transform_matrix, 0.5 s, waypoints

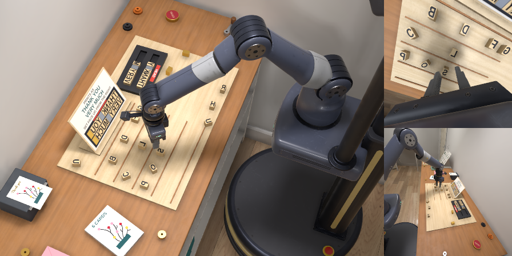R 520 303 86, 1 0 -100, 65 -76 1, 36. Base. Camera 114 1169 1617, 17 -52 -84, -93 -37 4
matrix: 0.758 0.652 0.007 0.520 0.652 -0.758 -0.001 0.303 0.004 0.006 -1.000 0.086; gripper: 0.036
base: 0.000 0.000 0.000

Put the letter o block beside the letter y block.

matrix: 0.597 0.802 0.006 0.491 0.802 -0.597 0.004 0.366 0.007 0.002 -1.000 0.077
